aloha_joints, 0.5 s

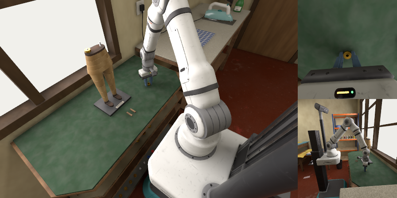R joints 31 42 112 0 27 -7, 483 -256 787, 0 0 -100, 41 91 0, 25. Torso joints 481. Base. Camera 48 319 1443, 40 -53 -75, -81 -58 -2
[0.545, 0.729, 1.949, 0.003, 0.463, -0.122, 0.23, 0.481, 0.000, 0.000, 0.000]

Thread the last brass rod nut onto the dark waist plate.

[0.516, 0.601, 1.952, 0.002, 0.589, -0.233, 0.16, 0.481, 0.000, 0.000, 0.000]
